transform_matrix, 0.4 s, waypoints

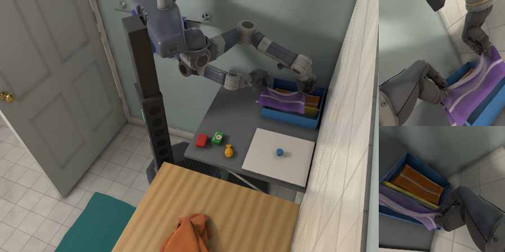R 576 -352 196, -2 -16 -99, 81 58 -11, 3, tips 15 26 124, 20 44 123, 4 45 125, -12 47 122, -28 49 109. L 453 -230 197, 56 -2 -83, -79 -32 -52, 3, tips 16 -29 124, 21 -46 124, 5 -47 125, -13 -47 122, -28 -49 110. Base. Camera -291 -1295 1275, 19 65 -73, 93 -35 -7
right matrix: -0.585 0.811 -0.020 0.576 0.802 0.575 -0.163 -0.352 -0.120 -0.111 -0.986 0.196; gripper: 0.003; thumb: 0.015 0.026 0.124; index: 0.020 0.044 0.123; middle: 0.004 0.045 0.125; ring: -0.012 0.047 0.122; little: -0.028 0.049 0.109
left matrix: 0.256 -0.789 0.559 0.453 -0.947 -0.320 -0.019 -0.230 0.194 -0.525 -0.829 0.197; gripper: 0.003; thumb: 0.016 -0.029 0.124; index: 0.021 -0.046 0.124; middle: 0.005 -0.047 0.125; ring: -0.013 -0.047 0.122; little: -0.028 -0.049 0.110
base: 0.000 0.000 0.000

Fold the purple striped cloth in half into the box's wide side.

right matrix: -0.581 0.814 -0.013 0.620 0.800 0.568 -0.194 -0.386 -0.151 -0.123 -0.981 0.195; gripper: 0.000; thumb: 0.017 0.041 0.120; index: 0.020 0.039 0.122; middle: 0.004 0.043 0.123; ring: -0.012 0.048 0.122; little: -0.028 0.050 0.109
left matrix: 0.214 -0.755 0.621 0.495 -0.954 -0.298 -0.033 -0.267 0.210 -0.585 -0.783 0.195; gripper: 0.000; thumb: 0.016 -0.041 0.121; index: 0.020 -0.039 0.121; middle: 0.005 -0.044 0.123
